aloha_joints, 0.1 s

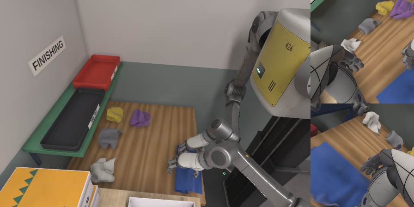R joints -1 11 -74 101 -31 -78 73, 311 46 69, -5 0 -100, 100 8 -5, 89, tips 10 -2 134, 25 103 136, 7 103 136, -11 104 131. L joints -13 31 -44 130 -9 -68 37, 370 175 157, 0 0 -100, -97 24 0, 89, tips 10 2 134, 25 -103 136, 7 -103 135, -11 -104 132. Torso joints 937. Base. Camera 495 572 885, 3 -75 -66, -100 -8 4
[-0.234, 0.541, -0.761, 2.265, -0.161, -1.179, 0.648, 0.85, 0.010, 0.002, 0.134, 0.025, -0.103, 0.136, 0.007, -0.103, 0.135, -0.011, -0.104, 0.132, -0.026, 0.192, -1.293, 1.767, -0.534, -1.370, 1.268, 0.86, 0.010, -0.002, 0.134, 0.025, 0.103, 0.136, 0.007, 0.103, 0.136, -0.011, 0.104, 0.131, 0.937, 0.000, 0.000, 0.000]

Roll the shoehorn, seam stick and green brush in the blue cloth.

[-0.251, 0.513, -0.768, 2.221, -0.199, -1.147, 0.661, 0.85, 0.010, 0.002, 0.134, 0.025, -0.103, 0.136, 0.007, -0.103, 0.135, -0.011, -0.105, 0.131, 0.013, 0.262, -1.258, 1.801, -0.490, -1.302, 1.225, 0.86, 0.010, -0.002, 0.134, 0.025, 0.103, 0.136, 0.007, 0.104, 0.136, -0.011, 0.104, 0.131, 0.937, 0.000, 0.000, 0.000]
